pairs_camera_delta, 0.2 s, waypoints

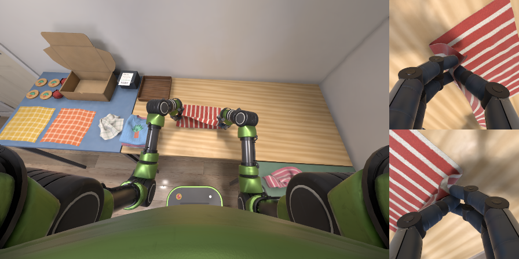R 157 -30 855, -10 31 95, 61 77 -18, 0, tips 0 -1 142, 12 3 146, -12 -1 144. L -90 -79 860, 11 30 95, 64 -75 17, 0, tips 0 2 145, 12 -3 146, -12 -3 147. Base. Head 0 63. Camera 829, 0 -45 -89

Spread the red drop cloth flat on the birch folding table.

R: position x=-2 y=-16 z=+8 rotation rx=-2.8 ry=+0.2 rz=+0.5 thumb thumb_x=+0 thumb_y=+22 thumb_z=-15 index index_x=+0 index_y=-22 index_z=-13 middle middle_x=+0 middle_y=-18 middle_z=-11 | L: position x=+1 y=-26 z=+14 rotation rx=-2.6 ry=+0.0 rz=+0.0 thumb thumb_x=+0 thumb_y=-29 thumb_z=-19 index index_x=+0 index_y=+22 index_z=-13 middle middle_x=+0 middle_y=+25 middle_z=-14 | base forward=+0 left=+0 turn_left=+0.0
